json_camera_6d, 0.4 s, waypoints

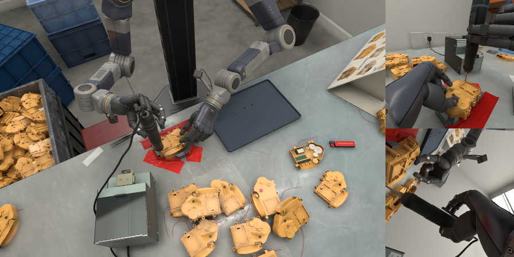R -113 0 655, 54 70 -47, 84 -51 20, 38, tips 17 21 125, 23 74 125, 7 74 126, -10 43 56, -22 42 51. L -34 25 781, -68 57 46, -1 -64 77, 13, tips 15 -27 124, 15 -66 125, 6 -43 74, -10 -41 67, -21 -39 60. Base. Camera 738, -4 -51 -86
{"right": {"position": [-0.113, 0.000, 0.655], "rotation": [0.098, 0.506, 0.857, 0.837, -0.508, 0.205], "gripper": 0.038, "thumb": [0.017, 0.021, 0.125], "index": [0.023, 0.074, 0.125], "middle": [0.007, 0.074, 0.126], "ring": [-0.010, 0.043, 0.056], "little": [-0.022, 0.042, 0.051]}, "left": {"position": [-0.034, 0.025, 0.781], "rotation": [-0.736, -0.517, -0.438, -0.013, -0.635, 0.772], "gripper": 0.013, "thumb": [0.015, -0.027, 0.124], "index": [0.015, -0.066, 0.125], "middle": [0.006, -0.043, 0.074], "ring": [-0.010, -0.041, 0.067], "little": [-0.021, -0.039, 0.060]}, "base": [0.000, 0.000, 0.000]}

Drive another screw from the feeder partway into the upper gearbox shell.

{"right": {"position": [-0.128, -0.020, 0.615], "rotation": [0.104, 0.505, 0.857, 0.836, -0.511, 0.200], "gripper": 0.023, "thumb": [0.018, 0.034, 0.122], "index": [0.022, 0.069, 0.124], "middle": [0.006, 0.068, 0.123], "ring": [-0.010, 0.043, 0.055], "little": [-0.022, 0.042, 0.051]}, "left": {"position": [-0.034, 0.028, 0.785], "rotation": [-0.740, -0.512, -0.435, -0.012, -0.637, 0.771], "gripper": 0.021, "thumb": [0.008, -0.019, 0.124], "index": [0.015, -0.066, 0.125], "middle": [0.006, -0.043, 0.074], "ring": [-0.010, -0.041, 0.066], "little": [-0.021, -0.039, 0.060]}, "base": [0.000, 0.000, 0.000]}
